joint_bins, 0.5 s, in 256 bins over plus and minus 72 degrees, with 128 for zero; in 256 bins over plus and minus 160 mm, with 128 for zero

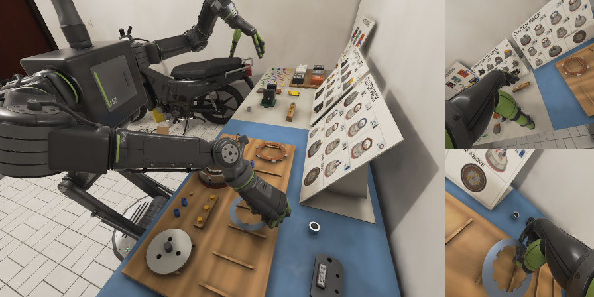R joints 99 39 -121 80 -115 44 -115, 635 -255 54, 1 -1 -100, 99 -11 1, 3, tips 18 33 106, 19 59 107, 7 44 70, -10 41 62, -22 40 56. L joints 91 59 -56 106 73 -97 41, 496 292 317, 0 0 -100, -100 0 0, 96, tips 15 12 123, 21 -106 124, 4 -106 125, -13 -107 122, -28 -104 102. Torso joints 376. Base. Camera 624 -566 505, -23 77 -60, 97 24 -7

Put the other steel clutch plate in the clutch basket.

138 127 130 152 118 161 170 0 128 128 128 128 128 128 128 128 128 128 128 128 128 128 128 128 128 128 128 128 128 128 255 128 128 128 128 128 128 128 128 128 128 128 128 128 128 128 128 128 128 128
